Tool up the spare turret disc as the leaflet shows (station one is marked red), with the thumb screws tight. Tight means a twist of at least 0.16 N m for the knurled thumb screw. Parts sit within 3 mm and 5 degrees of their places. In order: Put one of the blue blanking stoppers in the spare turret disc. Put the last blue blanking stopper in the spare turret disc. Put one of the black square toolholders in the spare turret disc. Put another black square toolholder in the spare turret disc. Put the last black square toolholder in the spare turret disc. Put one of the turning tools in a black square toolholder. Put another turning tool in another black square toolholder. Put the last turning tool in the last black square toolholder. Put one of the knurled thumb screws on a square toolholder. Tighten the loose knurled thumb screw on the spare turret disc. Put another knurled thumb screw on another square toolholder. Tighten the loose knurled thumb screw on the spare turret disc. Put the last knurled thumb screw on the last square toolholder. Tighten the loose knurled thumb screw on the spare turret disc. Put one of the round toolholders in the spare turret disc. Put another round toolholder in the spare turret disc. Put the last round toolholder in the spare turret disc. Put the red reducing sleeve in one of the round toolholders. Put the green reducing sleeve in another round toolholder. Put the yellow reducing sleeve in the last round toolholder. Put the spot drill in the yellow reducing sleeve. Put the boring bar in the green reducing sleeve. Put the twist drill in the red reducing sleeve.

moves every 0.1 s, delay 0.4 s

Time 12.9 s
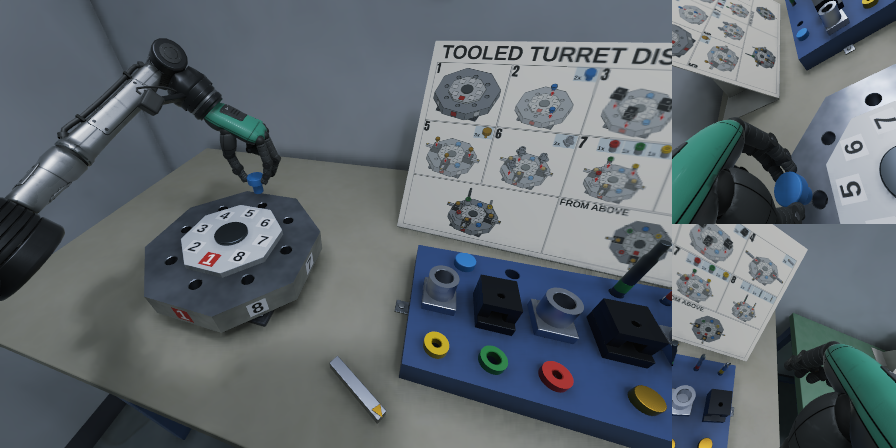C540 R619521272500600500567500574096t515488623i521606624m504606625r487607622l472604602e624530194 L457572373500600500400500504026t514475624i523435626m506434626r489457556l478458551e409548303 E517532

L500505499
hold
hold
hold
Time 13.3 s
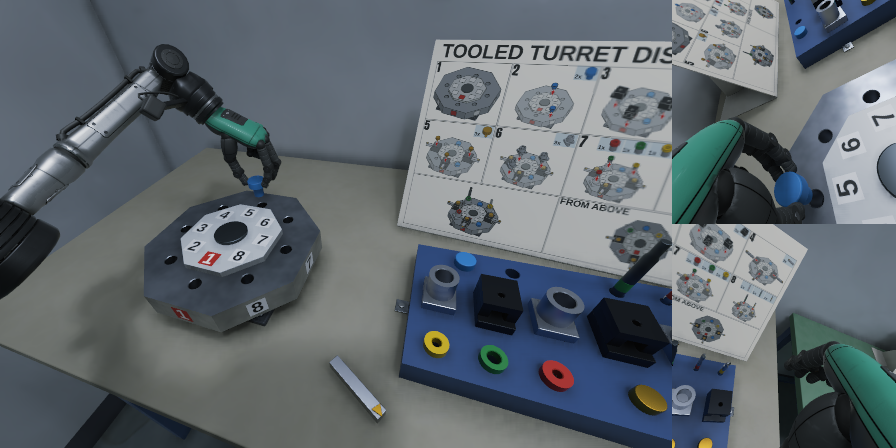C540 R619521271500600500567500574096t515488623i521606624m504606625r487607622l472604602e624529194 L457575373500600500400500504026t514475624i523435626m506434626r489457556l478458551e407548302 E517532

L500501500
L500503500
L500505500
L500505500t502483496
